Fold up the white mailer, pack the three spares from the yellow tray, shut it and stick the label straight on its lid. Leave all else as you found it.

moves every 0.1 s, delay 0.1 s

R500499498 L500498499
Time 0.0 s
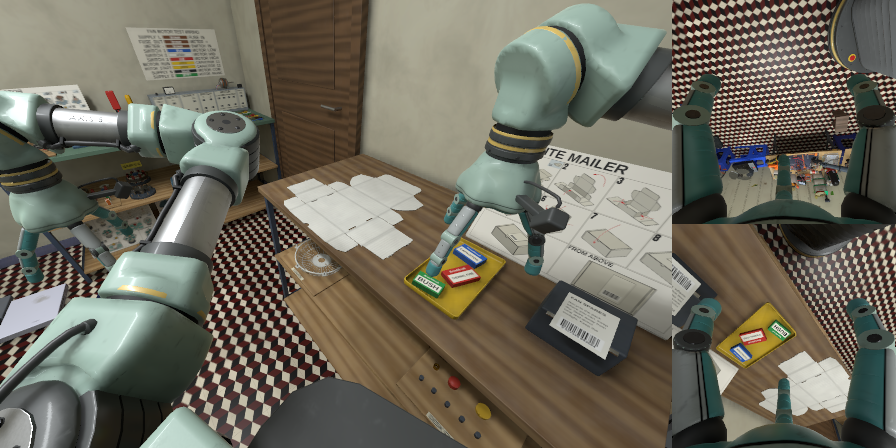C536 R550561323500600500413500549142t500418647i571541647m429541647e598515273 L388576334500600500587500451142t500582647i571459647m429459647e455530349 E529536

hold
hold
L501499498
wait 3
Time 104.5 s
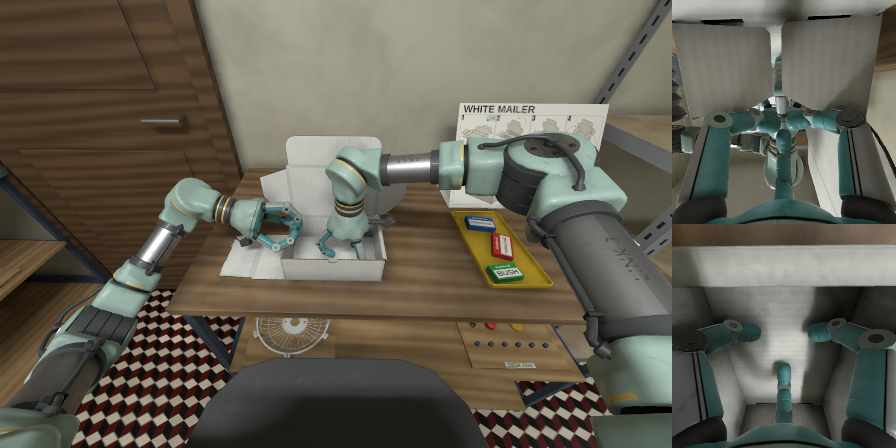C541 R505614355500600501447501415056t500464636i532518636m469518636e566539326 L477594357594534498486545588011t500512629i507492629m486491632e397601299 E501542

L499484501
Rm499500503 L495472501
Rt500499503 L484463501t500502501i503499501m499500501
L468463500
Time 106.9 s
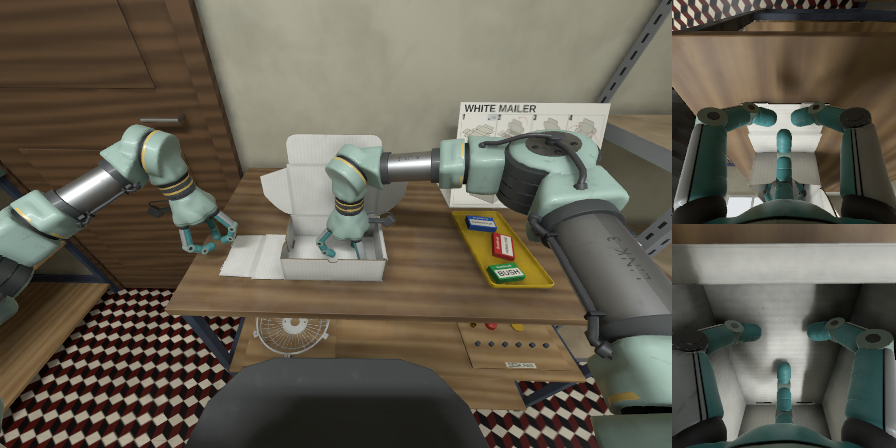C541 R505613354500600500447500415056t500464637i532518637m469518637e567539325 L427605356518598499453509588019t500517632i515491632m485491633e378563300 E501542

hold
Rm495502503
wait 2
L502510500t500499500i499501500m502501499
L503521500t500495498i494503497m506503496
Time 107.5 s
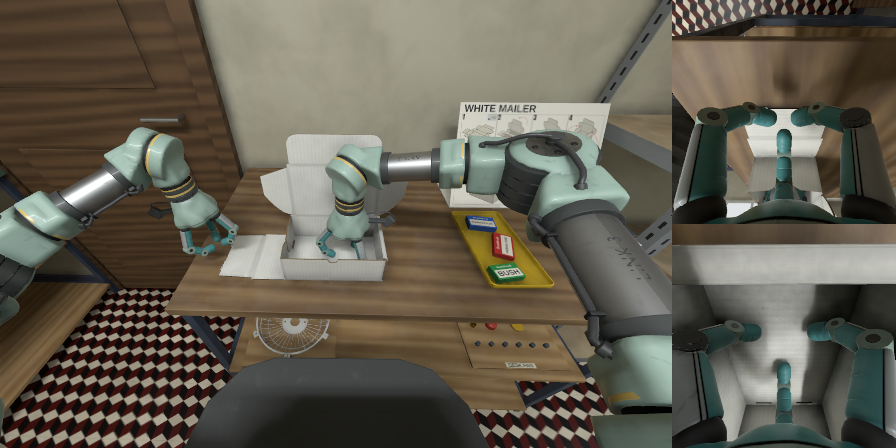C541 R505613354500600500448500415056t500464637i532518637m469518637e567539325 L427606356517599499453509588019t500517632i515491632m485492633e378563300 E501542

Rm494502503 L503526500t500498499i498501499m502501499
L501524500t500495497i494503496m506503496
L501516500t500499500i499501500m500500501
L502510500t500497499i496503498m504502498
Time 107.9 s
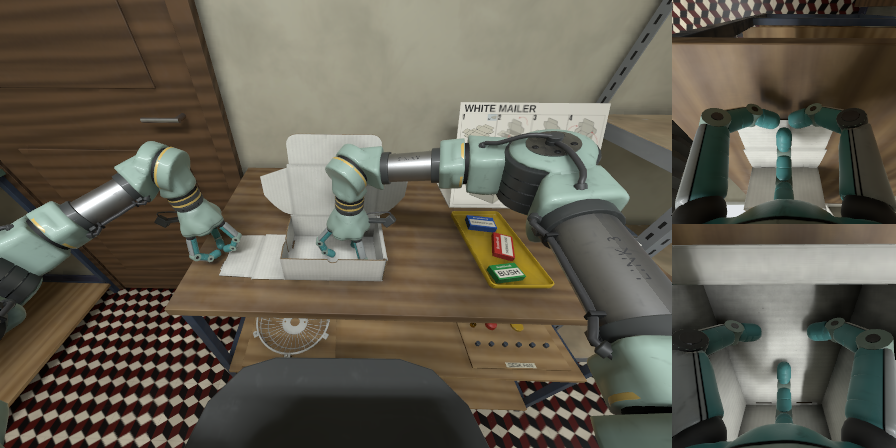C541 R505613354500600500448500415056t500464637i532518637m469518637e567539325 L428613356517598499453509588009t500513630i510494630m490494630e378568300 E501542

Rt500501500 L504505500t500503502i503498503m497498503
L506502501i503498503
L508500501
L509500500
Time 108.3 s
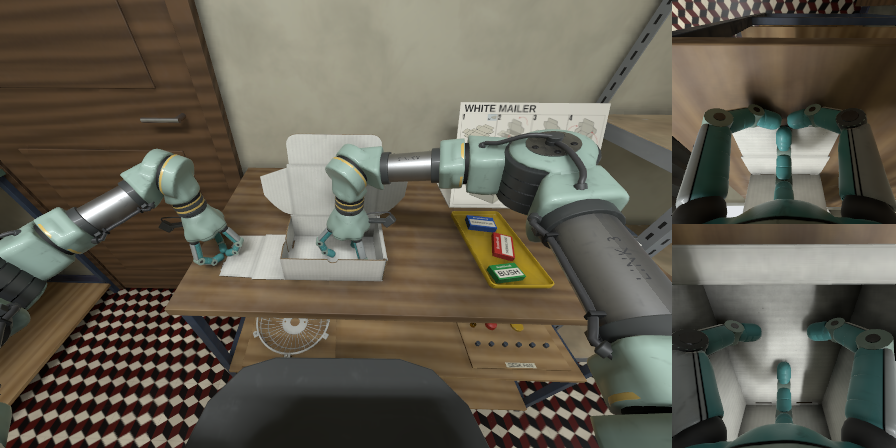C541 R505613354500600500448500415056t500465636i532518637m469518637e567539325 L429615356517598499453509588012t500514632i512493632m488493632e379568300 E501542

Rt500501501 L509500500t500501501
Rm493503503 L507500500i501499501
L506497500500500499500t500501501i501499501
L506494500500501498500i501498501
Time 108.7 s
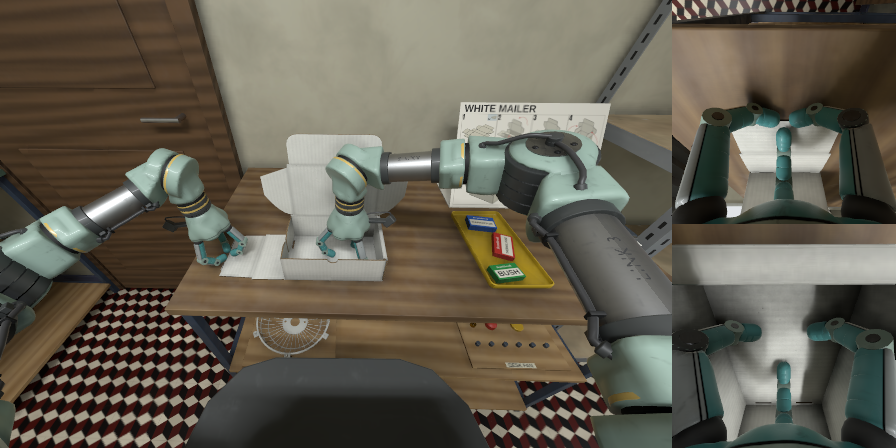C541 R505613354500600500448500415056t500465636i532518637m469517637e567539325 L431615356517599499453509588014t500515632i513494632m487492632e380569301 E501542

L506491500500501497500t500500501i501498501
L507489501500501496500t500499501
Rt500502500 L508488501t500498500
Rm493504503 L509488501500501496500i499499500
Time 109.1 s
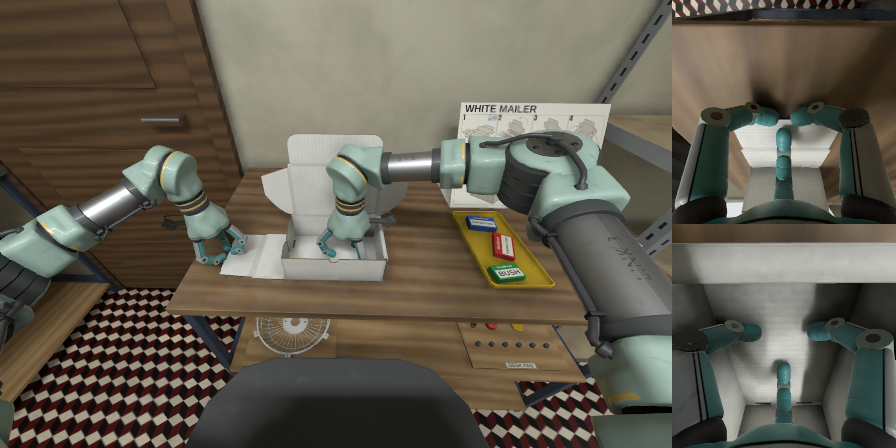C541 R505613354500600500447500415055t500465636i532518637m469517637e567539325 L432613356520598500453510588016t500517634i514493633m487492632e380568301 E501542

L510488500t500497499
L511488500500501496500
Ri497501503m492505504 L512488500t500496499i498499500
L513489500499501496500
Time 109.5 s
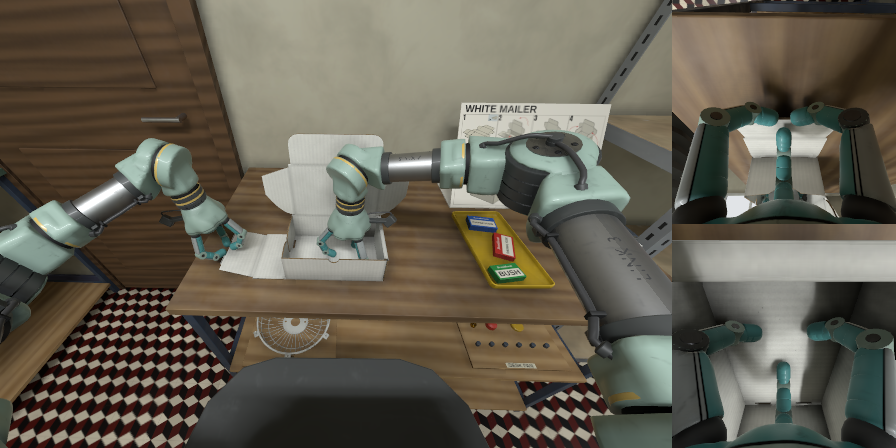C541 R505613354500600499448500415055t500465636i532518637m469517637e568539325 L433609356523597500453511588016t500517633i514492633m487492632e380567301 E501542

L513490500499501496500
L514492499t500496499
Rm492506504 L514493499499502497500
Rt500500501 L514494499499502497500i497499500
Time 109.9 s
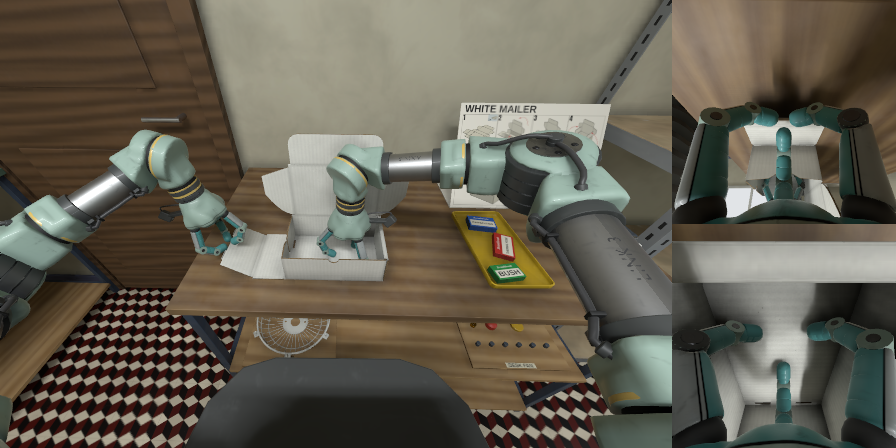C541 R505613354500600499448499415054t500466636i532518637m469517637e568539325 L435604356526596500453513587015t500515632i514492633m487492632e380565302 E501542

L512497499499501497500
Rt500499500i497501503m491506504
hold
Lt500500501
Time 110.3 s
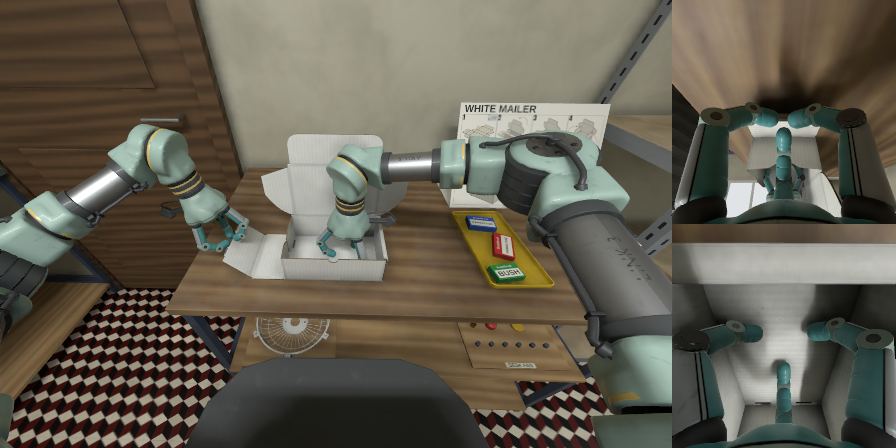C541 R505613354500600499448499415055t500466636i532518637m469517637e567539325 L437602356529596500454514588013t500513631i514493632m487492632e380565302 E501542

Rm491507504 Lt500501502i496497501
hold
Rm491507505 L501503500500501499500t500511502i503491501m492496500
Ri497502504 L492501500500501497500t500520503i509487501m488494500
Rm491508505 L484507500500500496500t500521503i511486501m490494500
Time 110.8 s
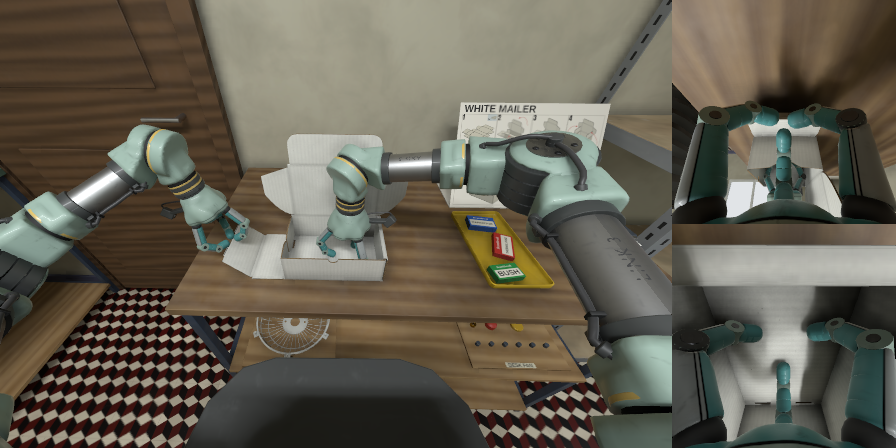C541 R505613354499600499448499415055t500466636i531518636m469517636e567539325 L436603356530595499455515588027t500522633i517488632m482490632e380566302 E501542

Rt500499500 L478517500500500496500t500509500i508496500e490513486
L481527500500500497500t500499498i503502500
Rt500500499i498501504m492507505 L489531500500500498500i500504500
Rt500499501 L498526500
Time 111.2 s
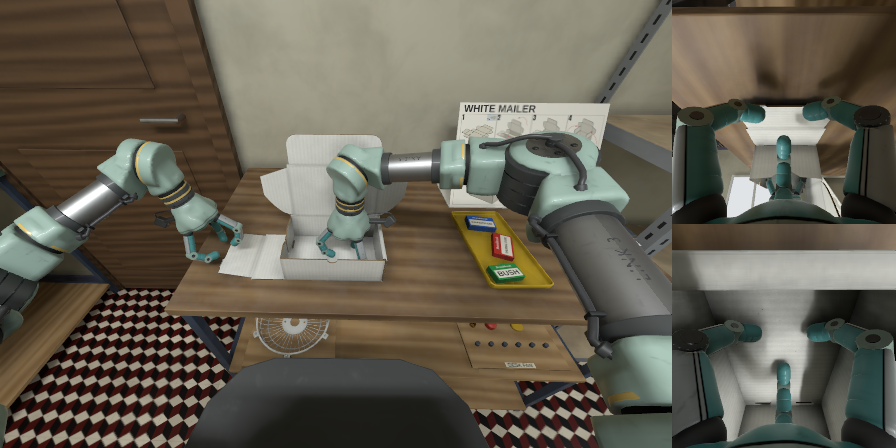C541 R505614354499600499447499415055t500465636i531518637m468518637e567539325 L431609356534594499456517588042t500530633i525484633m476486633e377569298 E501542

L505516500t500499500
Rt500499502i498502504 L511507500
Rm492508505 L515502500
L518500500500500499500
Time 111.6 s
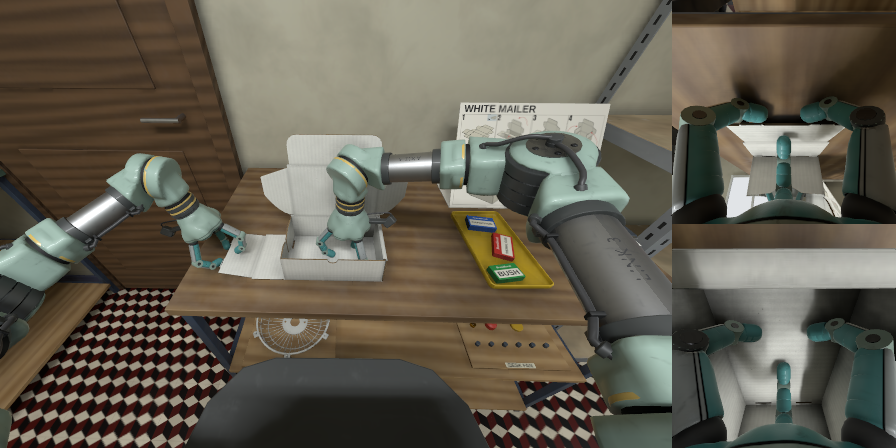C541 R505614354499600499447499415055t500465636i531518637m469518637e567539325 L433614356534594499456517588040t500528632i524486633m476486633e378573297 E501542

Rt500498502i499501504 L519499500500500497500
L518492500499500494500
L516481500499500490500
Rt500497502 L516470500500500488500
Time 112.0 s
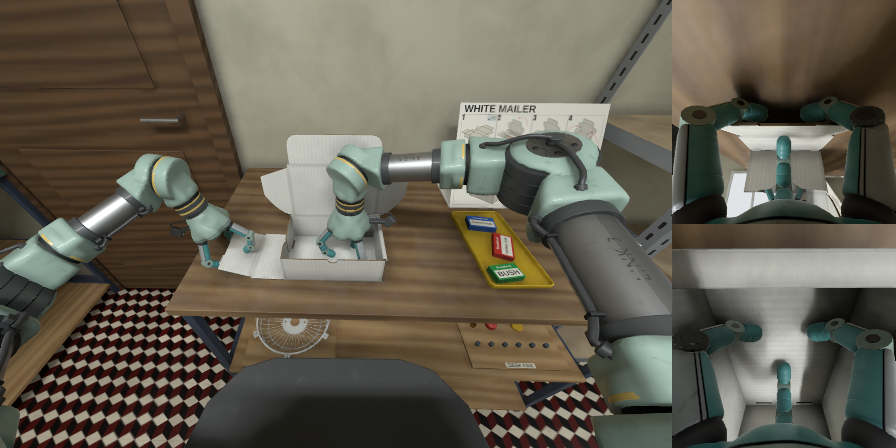C541 R505613354499600500447499415055t500465636i531518637m469518637e567539325 L438613356538593499456519588040t500528632i524486633m476486633e379574298 E501542

L518465500500500488500
L524463500500500491500
Rt500496502 L530463499t500499500
Rm491508505 L537465499500500500500
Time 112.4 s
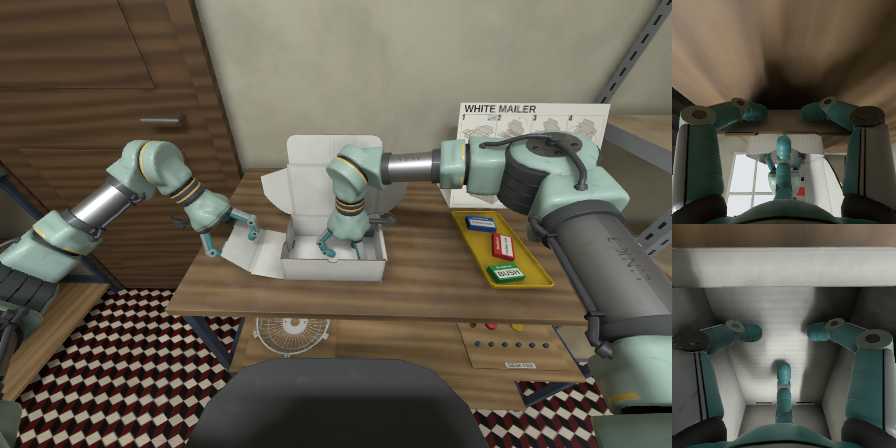C541 R505613354500600500447500415055t500465637i531518637m469518637e567539325 L446600355549587499459524588040t500528632i524486633m476486633e381572301 E501542

L544468499500500506500
L548474499500500511500
Rt500496502 L550480499500500514500
L544476499500500514500
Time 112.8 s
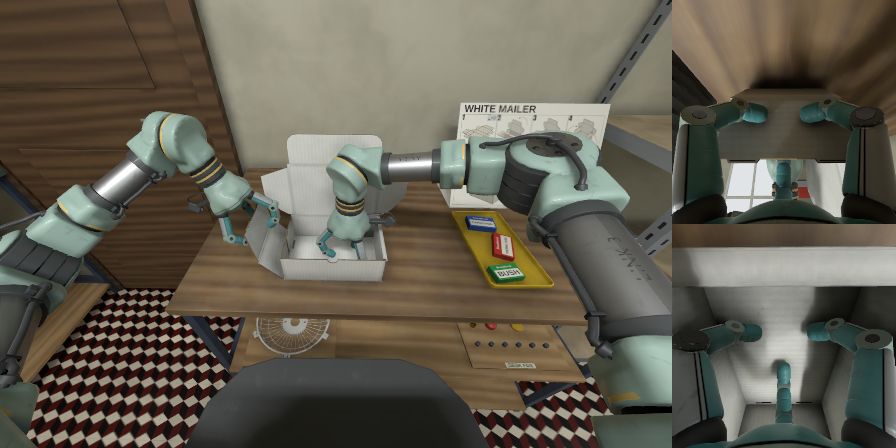C541 R505613354500600500447500415055t500465637i531518637m469518637e567539325 L458592355543590499457521588040t500528632i524486633m476486633e387568308 E501542

Ri500502504 L535463500500500511500
L522452500500500509500e530458521
L512449500500500508500
L505460500500500507500
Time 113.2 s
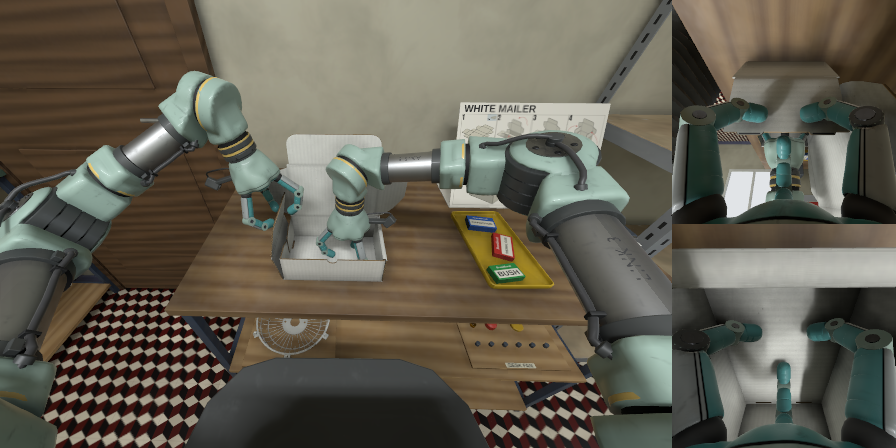C541 R505614354499600500447499415055t500465637i531518637m469518637e567539325 L469578355530596499455515588040t500528633i524486633m476486633e401552318 E501542

Rm491509505 L502476500
Rt500496501
L499497500
Rt500496501
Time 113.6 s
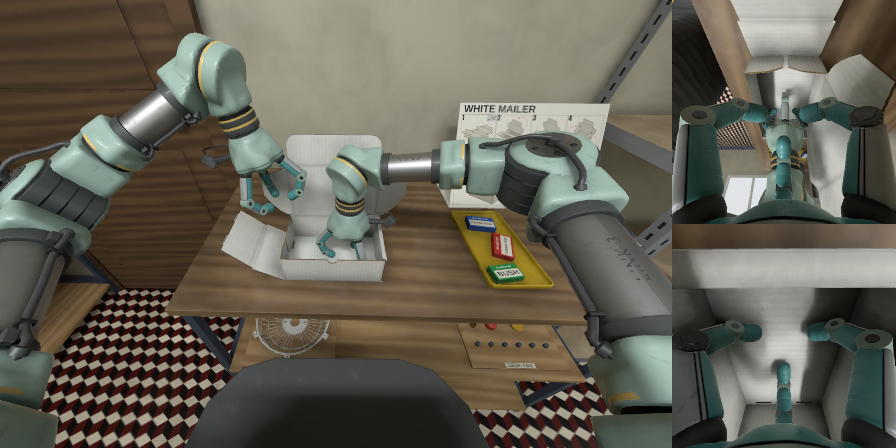C541 R505614354499600500447499415056t500464636i531518637m469518637e567539325 L469572355526597499454513588040t500527633i524486633m476486633e403546319 E501542

hold
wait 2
Rt500498501 L490501496504507500500t500506503i507496505m493496505
Ri501502504 L480503492509514500500t500510509i511494512m489494512
L470505491512519501500t500514513i510494511
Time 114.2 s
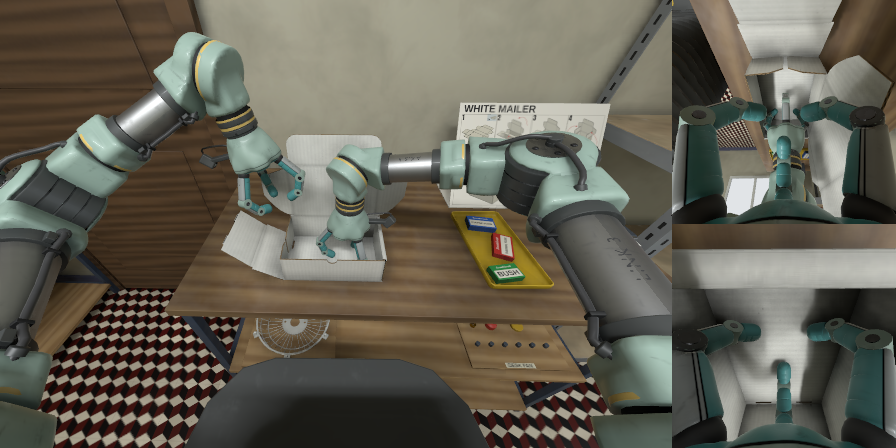C541 R504614354499600500447499415056t500464636i531518637m469518637e567539325 L468572354526597500457511590047t500531634i527484636m473484636e402546319 E501542

Rt500498501 L466505493513521501500i508495508m492496508
L464505500512521501500m496498504
L463506506512521502500
Rt500499501m490509504 L463506509511521502500
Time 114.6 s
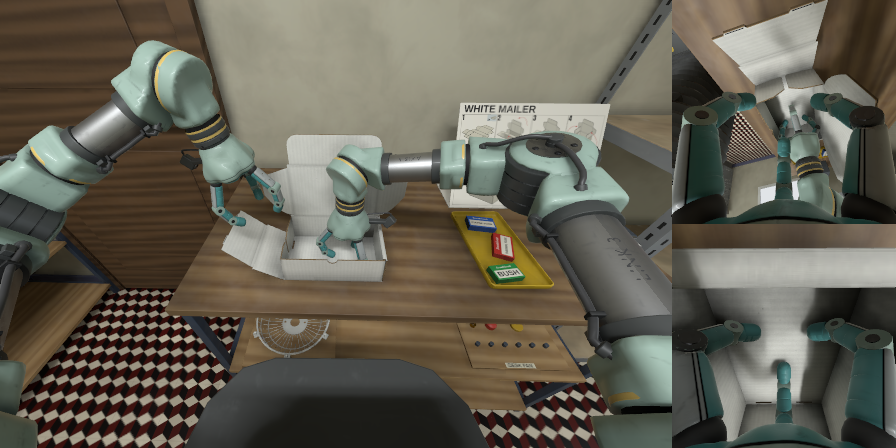C541 R505614354499600500447499415056t500464636i531518637m469518637e567539325 L455574353526596509483495598071t500542647i538478646m462478646e389548311 E501542

L463506510512522503500t500502500
L463506510512522503500
L463506509512521503500
Rm490509504 L463509507513520501500
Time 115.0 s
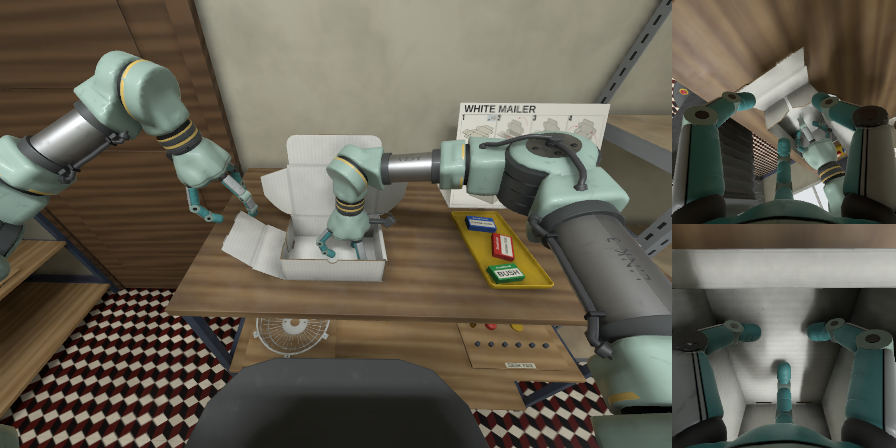C541 R505614354499600500447499415056t500464636i531518637m469518637e567539325 L443576356526595516508482598072t500544647i538478646m462478647e380548304 E501542

L464512506515518499500
Rt500499501 L464516505517516496500
L466521504517515493500
L471528503517515490500
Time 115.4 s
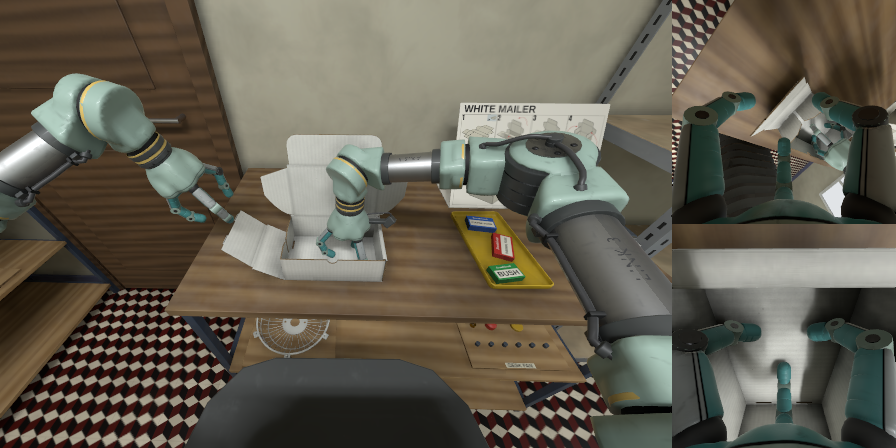C541 R505614354499600500447499415056t500464636i531518637m469518637e567539325 L431581359534590527526464590072t500544647i538478646m462478647e371554293 E501542

L478537503516514488500
L488549503515514487500
Rt500500501 L495555503513513486500
Ri502501503 L500543502509509489500
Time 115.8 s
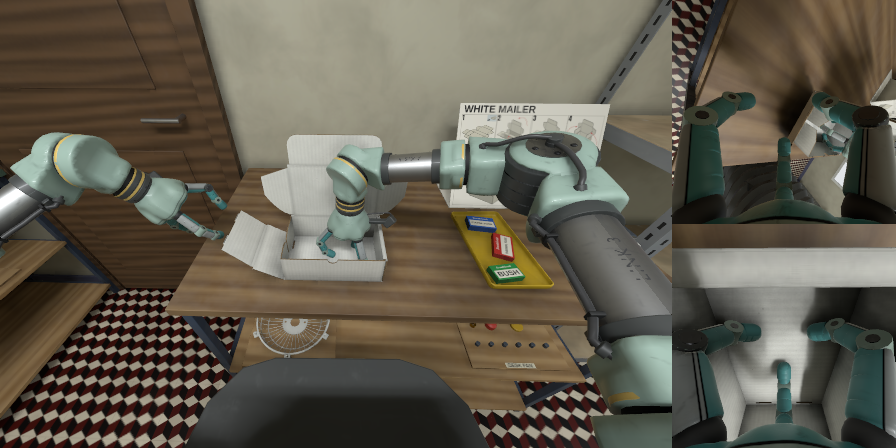C541 R505614354499600500447499415056t500464636i531518637m469518637e567539325 L427596360551579534533446577072t500544647i538478646m462478647e364566280 E501542

hold
hold
Ri502501504 L500502500
hold
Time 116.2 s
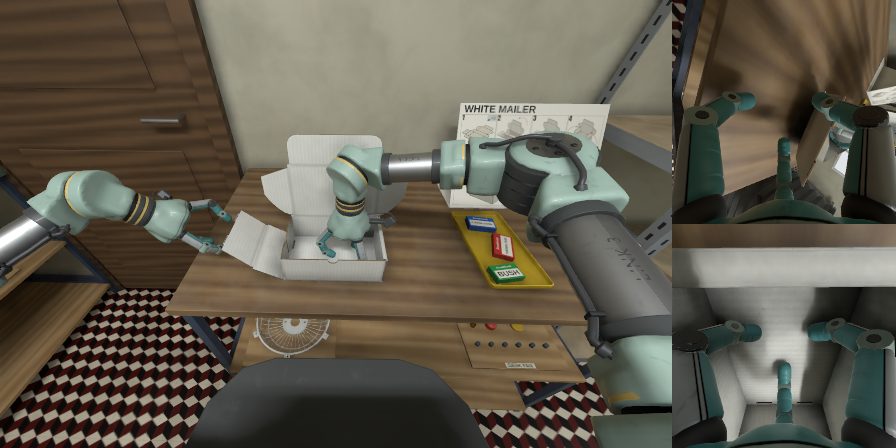C541 R505614355499600500447500415056t500465636i531519637m469518637e567539325 L427601360557574535533440573072t500544647i538478646m462478647e363569278 E501542

L500500500
Ri501500504m489508504 L507503501500502497500
L518508501499506490500
L528509502499508486500
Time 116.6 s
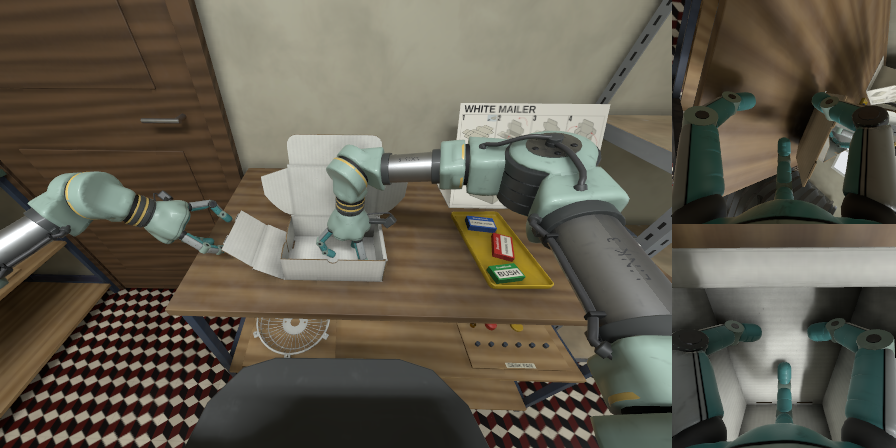C541 R505614355499600500447500415056t500465636i531519637m469518637e567539325 L429602360560572534532439573072t500544647i538478646m462478647e364571278 E501542

L532502501499507486500
L533496501500505489500
L534496500500504491500
L536490500500504492500
